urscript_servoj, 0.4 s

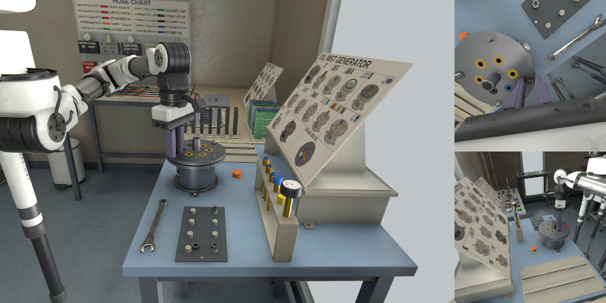R joints -77 96 66 138 67 101 155, 530 36 970, 0 0 -100, -64 -77 0, 22. Torso joints 576. Camera 485 -579 1237, 26 88 -40, 96 -26 5
servoj([-1.3383, 1.6758, 1.1439, 2.4111, 1.1736, 1.7708, 2.7031])
rq_move(204)
set_torso([0.576])

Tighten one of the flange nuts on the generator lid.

servoj([-1.3746, 1.7552, 1.1683, 2.4102, 1.1422, 1.6923, 2.3193])
rq_move(193)
set_torso([0.574])
